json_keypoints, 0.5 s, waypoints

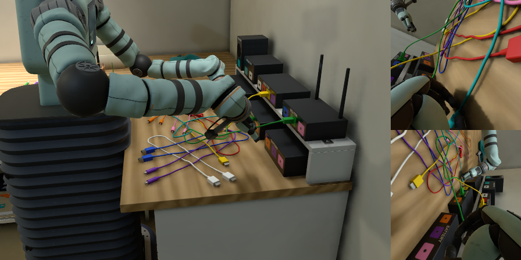R 502 -346 121, 61 -6 -79, 9 100 0, 7, tips 15 25 91, 15 54 92, 5 36 62. L 534 62 -1, 30 -9 -95, -2 99 -10, 7, tips 14 -26 89, 15 -54 92, 5 -36 63. Base. Camera 233 -1137 531, 13 90 -43, 99 -15 -2
{"right": {"points": [428.8, -338.9, 215.3, 500.9, -359.7, 120.7, 503.4, -332.4, 120.5], "thumb": [14.7, 25.3, 90.7], "index": [14.6, 54.3, 91.7], "middle": [5.2, 36.4, 62.4]}, "left": {"points": [498.3, 72.6, 112.7, 534.3, 75.4, -2.5, 534.7, 48.4, 0.2], "thumb": [13.7, -25.6, 89.4], "index": [14.8, -54.4, 91.8], "middle": [5.3, -36.3, 62.5]}, "base": [0.0, 0.0, 0.000]}

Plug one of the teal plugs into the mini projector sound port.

{"right": {"points": [429.6, -338.6, 215.1, 501.6, -359.5, 120.4, 504.1, -332.4, 120.3], "thumb": [14.7, 24.9, 90.4], "index": [14.4, 54.2, 91.8], "middle": [5.2, 36.6, 61.9]}, "left": {"points": [498.7, 73.4, 110.0, 535.0, 71.8, -4.8, 535.3, 52.0, -2.7], "thumb": [14.9, -29.5, 90.3], "index": [16.0, -47.0, 91.9], "middle": [5.3, -36.4, 62.7]}}
